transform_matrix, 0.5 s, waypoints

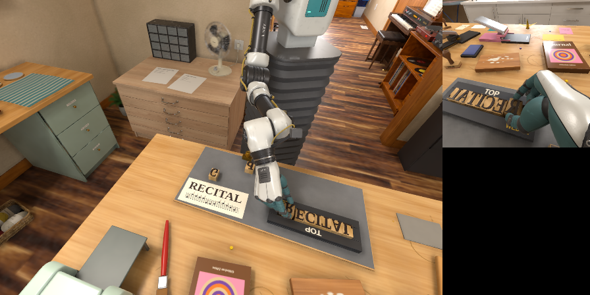R 643 -272 52, 33 54 -78, 86 -51 1, 17, tips 15 24 124, 15 68 125, 7 45 62, -10 42 56, -22 42 51. Base. Camera 887 -515 559, -70 14 -70, 18 98 2
matrix: 0.394 0.858 0.329 0.643 0.669 -0.513 0.537 -0.272 0.630 0.009 -0.777 0.052; gripper: 0.017; thumb: 0.015 0.024 0.124; index: 0.015 0.068 0.125; middle: 0.007 0.045 0.062; ring: -0.010 0.042 0.056; little: -0.022 0.042 0.051
base: 0.000 0.000 0.000

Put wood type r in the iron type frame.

matrix: 0.394 0.858 0.329 0.646 0.670 -0.513 0.537 -0.267 0.630 0.009 -0.777 0.041; gripper: 0.002; thumb: 0.015 0.038 0.121; index: 0.017 0.055 0.122; middle: 0.007 0.044 0.063; ring: -0.010 0.043 0.056
